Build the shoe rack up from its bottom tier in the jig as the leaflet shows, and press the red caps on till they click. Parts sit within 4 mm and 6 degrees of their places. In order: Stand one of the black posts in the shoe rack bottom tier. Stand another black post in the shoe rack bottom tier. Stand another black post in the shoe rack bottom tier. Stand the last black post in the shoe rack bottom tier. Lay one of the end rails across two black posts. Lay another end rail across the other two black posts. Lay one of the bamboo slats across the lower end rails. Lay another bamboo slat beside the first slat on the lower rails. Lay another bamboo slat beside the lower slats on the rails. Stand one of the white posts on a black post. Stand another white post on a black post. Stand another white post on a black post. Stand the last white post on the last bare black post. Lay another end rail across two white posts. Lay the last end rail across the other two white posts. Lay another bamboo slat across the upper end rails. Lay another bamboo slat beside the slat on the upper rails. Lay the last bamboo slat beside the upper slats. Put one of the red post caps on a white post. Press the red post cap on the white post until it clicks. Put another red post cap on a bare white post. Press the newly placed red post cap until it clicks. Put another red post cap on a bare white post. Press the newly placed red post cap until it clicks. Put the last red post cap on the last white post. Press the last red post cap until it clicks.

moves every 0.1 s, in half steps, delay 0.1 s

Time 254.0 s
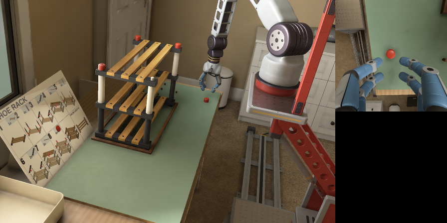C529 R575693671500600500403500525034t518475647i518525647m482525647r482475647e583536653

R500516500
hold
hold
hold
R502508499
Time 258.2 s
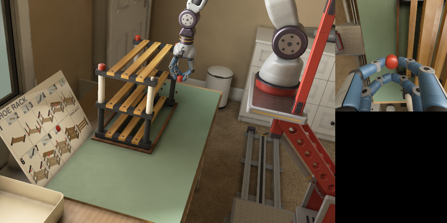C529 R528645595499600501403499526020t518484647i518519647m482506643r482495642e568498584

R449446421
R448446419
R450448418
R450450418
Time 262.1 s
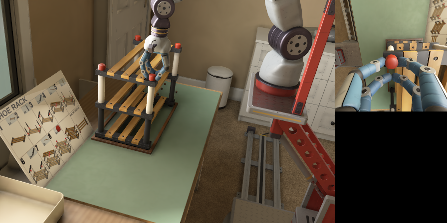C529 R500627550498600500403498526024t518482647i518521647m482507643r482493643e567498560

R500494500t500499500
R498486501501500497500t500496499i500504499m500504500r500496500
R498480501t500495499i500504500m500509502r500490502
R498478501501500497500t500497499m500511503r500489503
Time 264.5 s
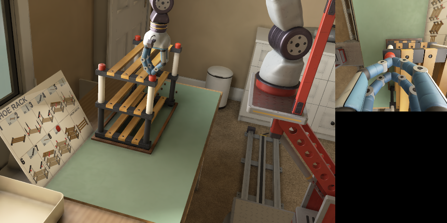C529 R500623550499600500403499526000t518498645i518507645m482504646r482495646e569497560

R504534500
R506534501
hold
hold
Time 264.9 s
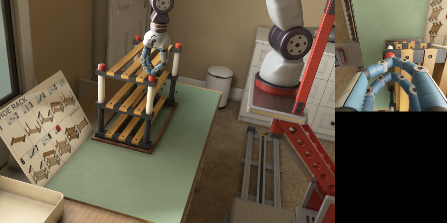C529 R499623550498600499403498526000t518498644i518507645m482504646r482495646e569497561

hold
R506516501
R506502501
R504492500
R502482499t501528481i500460470m500458466r500542466
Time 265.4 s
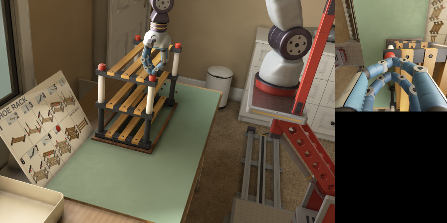C529 R500623550499600500403499526000t518498645i518507645m482504646r482495646e569497561

R500460500t501514490i500473483m500472480r500528480
R498438501t500487500i500504498m500505497r500495497
R497418499t500468502i500528501m500530500r500470500
R496410500t500468502i500532502m500533501r500467501
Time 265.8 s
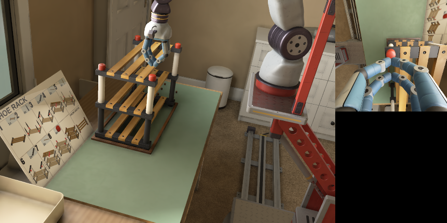C529 R500613550499600501403499526001t518491644i518507644m482507645r482493644e573494561

R496416500t500478501m500526502r500474502
R498430501
R500452500
R500470500
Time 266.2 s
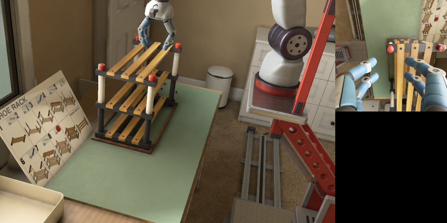C529 R500596550499600501403499526059t518462647i518537646m482537647r482463647e582490562

R499488498
hold
hold
hold
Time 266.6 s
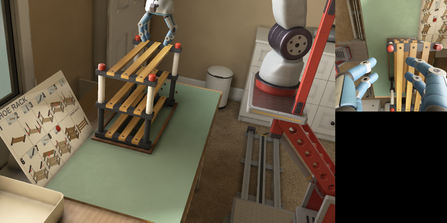C529 R500593550500600501403499526060t518462647i518538646m482538647r482462647e583489563

hold
hold
hold
hold
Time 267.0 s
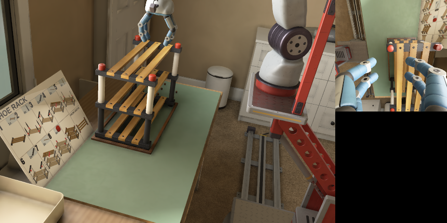C529 R500593550500600501403499526060t518462647i518538646m482538647r482462647e583489563

hold
hold
hold
hold
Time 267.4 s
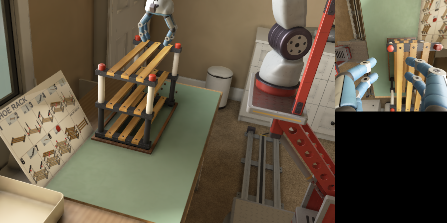C529 R500594550500600501403499526060t518462647i518538646m482538647r482462647e583489563

done
